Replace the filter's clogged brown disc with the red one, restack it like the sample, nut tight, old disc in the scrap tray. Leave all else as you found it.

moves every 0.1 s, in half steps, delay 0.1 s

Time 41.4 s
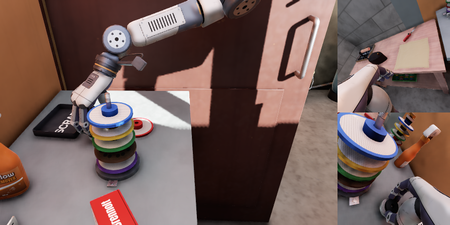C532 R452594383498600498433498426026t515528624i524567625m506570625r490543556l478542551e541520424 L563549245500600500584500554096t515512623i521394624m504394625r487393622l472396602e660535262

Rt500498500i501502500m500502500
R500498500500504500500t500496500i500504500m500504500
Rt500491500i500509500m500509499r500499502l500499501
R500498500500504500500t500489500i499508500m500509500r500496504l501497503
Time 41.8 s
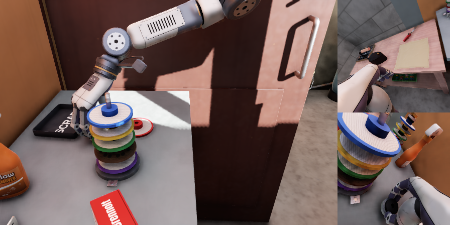C532 R452594383498600498434497425030t515525624i525569625m506571625r490543556l478542551e541520423 L564549245500600500584500554096t515512623i521394624m504394625r487393622l472396602e660535262

Rt500493500m500503500r500499505l501498505
R500498500r500499503
Rr500501505l500500502
Rt500501500l500501503
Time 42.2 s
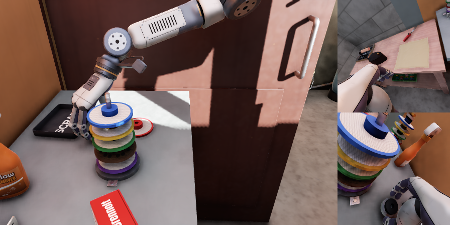C532 R452594383498600498432497427047t515516624i524577625m506578625r490541561l479539555e541520424 L564549245500600500584500554096t515512623i521394624m504394625r487393622l472396602e660535262

hold
R500496500r500499503l500500503
R500474500500496500500t500505500i500498500m500498500r500499501
R500448500500492500500t500500501i501500500m501500500r500499502
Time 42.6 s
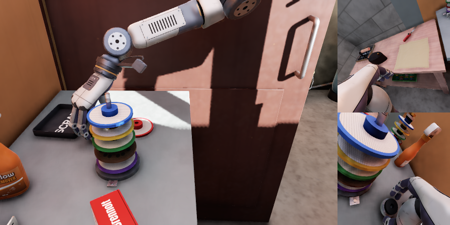C532 R452594383498600498432497427046t515517624i523577625m506577625r490541565l478540558e541520424 L563549245500600500584500554096t515512623i521394624m504394625r487393622l472396602e660535262

R500420500500488500500t500505500i500498500m500498500r499500500
R502404500500486500500t500498500i500499500m501500500r500500501
R500392500500484500500
R502392498500482498500m500501500
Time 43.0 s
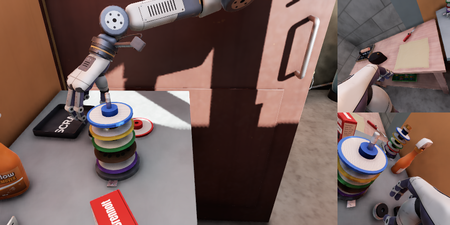C532 R452582383498600498436497423042t515519624i524576625m506576625r490540566l478539559e541516431 L563549245500600500584500554096t515512623i521394624m504394625r487393622l472396602e660535262

R506394490500480498500i500501500
R516398478500480500500
R532414456500478500500
R548432438500478498500
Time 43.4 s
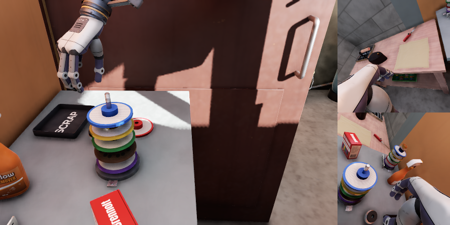C532 R453558381498600498448498414044t515517624i524576625m506577625r490540566l478539559e538508437 L563549245500600500584500554096t515512623i521394624m504394625r487393622l472396602e660535262

R557460424498480498500
R559480420498482500500
R553498430500486500500
R540508448500490498500
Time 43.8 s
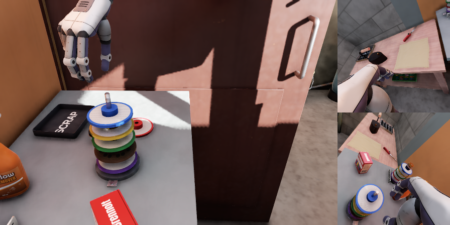C532 R464548367499600498461497408045t515517624i524577625m506577625r490540566l478539559e538507438 L564549245500600500584500554096t515512623i521394624m504394625r487393622l472396602e660535262

R522524470500494498500
R510544486
R504558496
R502562498
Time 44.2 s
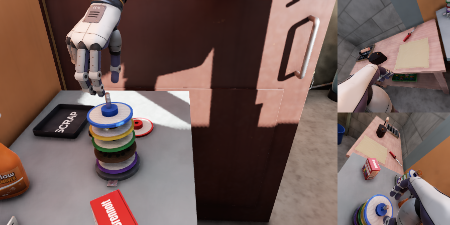C532 R470551360499600498466498406045t515517624i524577625m506577625r490540566l478539559e539510435 L564549245500600500584500554096t515512623i521394624m504394625r487393622l472396602e660535262

R500548500t500507500i500497500m500497500r500500499
R500534500t500505500i500495500m500496500
R500516502t500511500i500488500m500488500
Rt501513497i499493499m500493498r500500499l501500499
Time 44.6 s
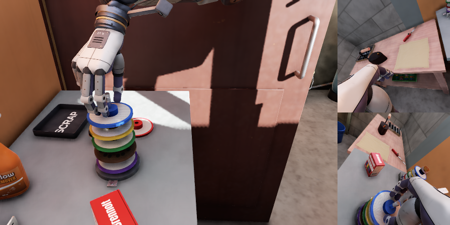C532 R470562359500600498466498406041t515520624i524575625m506575625r490540566l478539559e540513433 L563549245500600500584500554096t515512623i521394624m504394625r487393622l472396602e660535262

Rt500502500i500497500m500497500r500500501l501500501
R500500500t500506499i499496499m500496499r499500500l501500500
Rt501522493i499486497m500487496r500500498l500500499
Rt504539483i498479493m499479491r500500497l500500497
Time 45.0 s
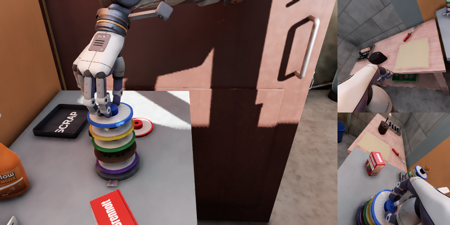C532 R470563359499600498466498406028t516526624i524568625m506569625r490540566l479539559e541514433 L563549245500600500584500554096t515512623i521394624m504394625r487393622l472396602e660535262

Rt505541480i497479492m499479490r500500497
R500494500t504538483i497480493m499480492r500500497l501501497
R500484500t504535485i497481494m500481493r500500497
R500466500t503531487i498483494m500483493l501501498
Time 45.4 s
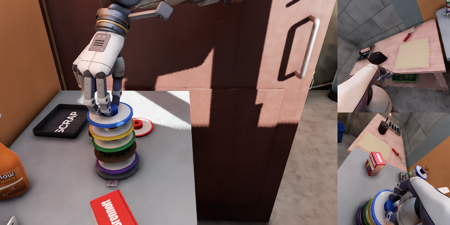C532 R470563359499600498466498406023t515529624i524566625m506567625r490540563l479539557e541514433 L563549245500600500584500554096t515512623i521394624m504394625r487393622l472396602e660535262

R500450500t503527490i497486496m500486495r500500497l500500498
R500436500t502522493i498489497m500488496l500500498
R500432500t501518494i498491497m500490496r500501497l500500498
R508438496500502500500t501515496i498491498m500491497l500501498
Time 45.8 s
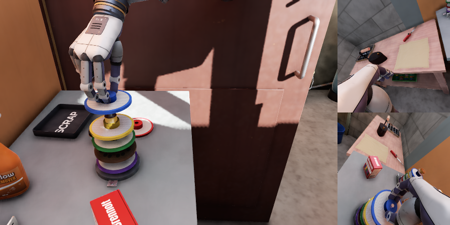C532 R470554359499600498466498406024t515528624i524566625m506567625r490540559l479540553e539511435 L563549245500600500584500554096t515512623i521394624m504394625r487393622l472396602e660535262

R520452486498508500500t501513496i498493498m500492497
R540470472500516500500r499501498
R560488458500524500500t501516496i499492498l500501499
R574506451500530500500t502521494i499490497m499490496r500501499
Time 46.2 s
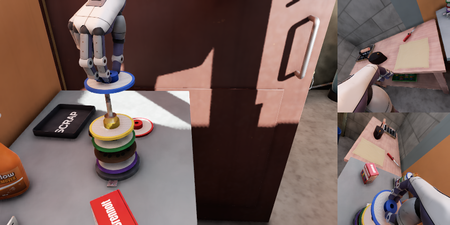C532 R474544357499600498460498408025t515527624i524566625m506567625r490541557l479541552e539508438 L563549245500600500584500554096t515512623i521394624m504394625r487393622l472396602e660535262

R576520451500536500500t502525492i498488496m499488495r500502499
R566534455500538498500
R554550462498538498500
R538570474498540500500
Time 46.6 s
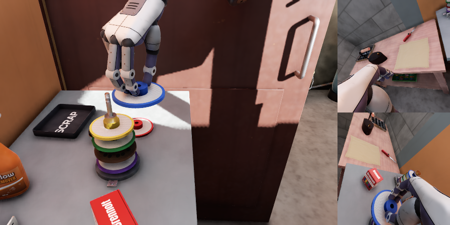C532 R487546348498600499443498418024t515527624i524566625m506567625r490543556l478542551e546516436 L564549245500600500584500554096t515512623i521394624m504394625r487393622l472396602e660535262

R524588484500540500500
R512600492502540500500
R506608496502538500500
R502614500500538502500
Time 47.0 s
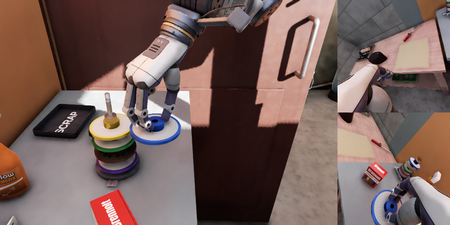C532 R494564343499600498420498440024t515527624i523566625m505567625r490543556l478542551e558527428 L564549245500600500584500554096t515512623i521394624m504394625r487393622l472396602e660535262

R500616500500538502500t502523492i499489497m500489496
R500608500500536500500
R500594500502530500500
R498570502502520502500
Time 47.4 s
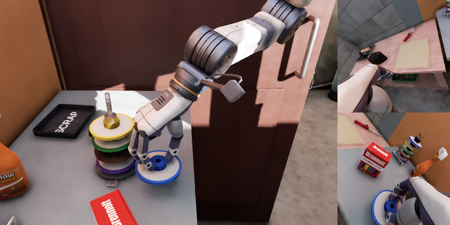C532 R495584343498600499408498460024t515527624i524566625m505567625r490543556l478542551e571536417 L563549245500600500584500554096t515512623i521394624m504394625r487393622l472396602e660535262

R498546502500508502500t502522493
R498524502t501511497i499494498m500494498
R500508500500500500500t499500500i500499500m500499500
R500500500500502500500t500498500i500502500m500502500
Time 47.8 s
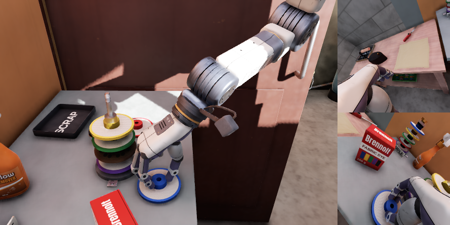C532 R494598343498600499404498471024t515527624i524566625m505567625r490543556l478542551e574538412 L563549245500600500584500554096t515512623i521394624m504394625r487393622l472396602e660535262

Rt500497500i500505500m500504500
R500500500500502500500t500492500i500510500m500510500r500499502l500499501
Rt500491500i500510500m500509500r500496504l501497503
Rt500494500i500506500m501505500r500499505l500499504
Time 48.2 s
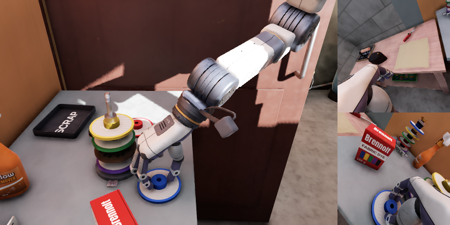C532 R494598343498600499404498472031t515524624i524569625m505570625r490543556l478542551e575538411 L564549245500600500584500554096t515512623i521394624m504394625r487393622l472396602e660535262

Rr500499503l500499503
Rr500500506l500501504
R500496500i499499500l501499504
R500472500r500499505l501499504
